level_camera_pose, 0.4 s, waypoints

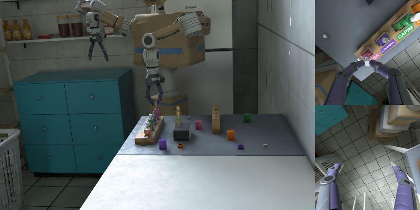R -371 274 2080, 0 100 0, 78 0 -62, 126, tips 0 -74 146, 0 74 147. L -46 463 1701, 0 100 0, -77 0 -64, 10, tips 0 12 146, 0 -14 146. Base. Camera 581, -2 27 96, 100 7 0
R407569770500600500578500438126t500500500i500500500 L488616675500600500423500436010t500500500i500500500 B500500500

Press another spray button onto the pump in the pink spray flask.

L489617675501600500423501436000t500495498i500509497
